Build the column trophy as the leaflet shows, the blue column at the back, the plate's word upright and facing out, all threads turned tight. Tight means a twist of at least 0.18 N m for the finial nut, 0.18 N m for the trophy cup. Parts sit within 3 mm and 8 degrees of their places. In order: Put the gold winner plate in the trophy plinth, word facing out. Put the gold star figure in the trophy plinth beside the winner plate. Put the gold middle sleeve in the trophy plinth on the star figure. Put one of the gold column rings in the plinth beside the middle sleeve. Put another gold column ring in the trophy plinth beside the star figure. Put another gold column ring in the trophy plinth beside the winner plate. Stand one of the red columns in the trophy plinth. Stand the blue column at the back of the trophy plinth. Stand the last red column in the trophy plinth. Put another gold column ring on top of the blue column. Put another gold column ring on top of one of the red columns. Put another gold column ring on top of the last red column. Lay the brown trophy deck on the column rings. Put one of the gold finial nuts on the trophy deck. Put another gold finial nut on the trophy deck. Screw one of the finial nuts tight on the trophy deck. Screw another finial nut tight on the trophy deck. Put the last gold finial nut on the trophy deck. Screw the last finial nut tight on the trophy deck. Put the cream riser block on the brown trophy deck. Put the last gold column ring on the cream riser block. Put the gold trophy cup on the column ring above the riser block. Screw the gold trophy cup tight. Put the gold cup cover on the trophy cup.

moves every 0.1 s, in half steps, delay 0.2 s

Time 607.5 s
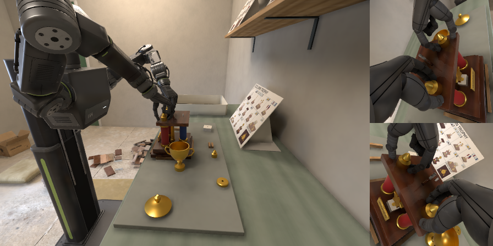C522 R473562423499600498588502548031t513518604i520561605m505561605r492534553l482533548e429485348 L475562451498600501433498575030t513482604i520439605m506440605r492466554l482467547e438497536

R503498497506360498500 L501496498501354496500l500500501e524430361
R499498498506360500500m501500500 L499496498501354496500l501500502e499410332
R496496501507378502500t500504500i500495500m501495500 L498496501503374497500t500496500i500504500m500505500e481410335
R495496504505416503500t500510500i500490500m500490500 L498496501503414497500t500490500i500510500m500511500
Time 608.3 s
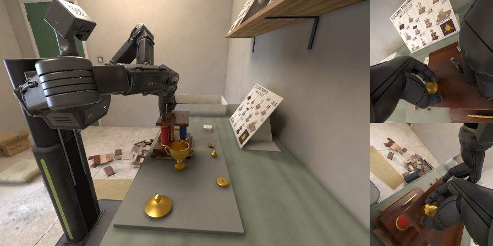C522 R474562422500600499483501598022t513522605i520556606m505556606r492534555l482533550e439513339 L476562450499600499410499456021t513478604i520445605m506443606r492466555l482467550e439476502

R499498502500596500500t501514496i499494499m500494498l501500498 L499498502500600500500t500493498i500503499m500503499l501500498
R499498502500622500500t500510497i499495499r500500498l501501498 L497498503499628498500r500500498l501500498e497552638
R499498502502632499500t501511497i499494499m499493498r500500498 L497498503498640499500t500490498m500504499r500500498e502582657
R497498503502636499500t501513496i499493498m499492498r500500498l500500498 L499498502498644499500t500489497i499504499m500505498r500500498l500500498e499596652
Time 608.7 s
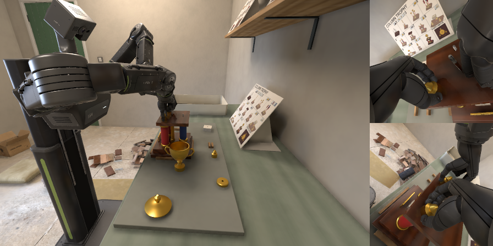C522 R473562422500600499503501600020t513524604i520556605m506557605r492534552l482533548e436510337 L476562450499600500403499474020t514477604i519445604m505443604r492466552l482467548e438477507

R497498503504636499500t501515496i499492498m499492498r499500498l500500498e476394556 L501498502498646499500t500488497i499505499m500506498r500500498l500500498e496604634
R498498501503638497500t501516495r499500498 L501498502497646497500r500500498e501612610
R500498500503638497500m500492497r500501498l500500498 L502498501497646497500t499486496i499507499m500509498r500499498l500499498e513622586
R500496500501640496500m500491497l500501498 L502498501495646497500
